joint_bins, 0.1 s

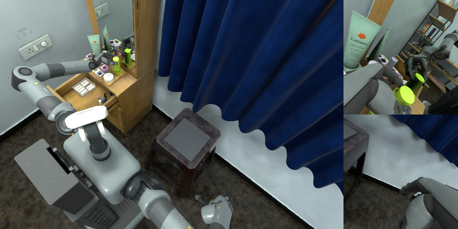R joints 38 127 -84 125 -139 12 -106, 338 -469 132, 0 0 -100, 97 -25 0, 96, tips 17 -13 122, 29 106 123, 6 107 125, -18 107 121. L joints -67 96 40 107 135 6 46, 523 540 278, 73 -58 -36, -57 -81 15, 19, tips 17 -22 124, 26 -70 125, 6 -45 64, -14 -43 57. Torso joints 413. Base. Camera -47 -330 1365, 43 28 -86, 68 -72 11

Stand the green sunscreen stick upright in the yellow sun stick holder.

128 128 128 128 128 128 128 255 128 128 128 128 128 128 128 128 128 128 128 128 129 129 128 126 128 125 129 9 128 128 128 128 128 128 128 128 128 128 128 128 128 128 128 128
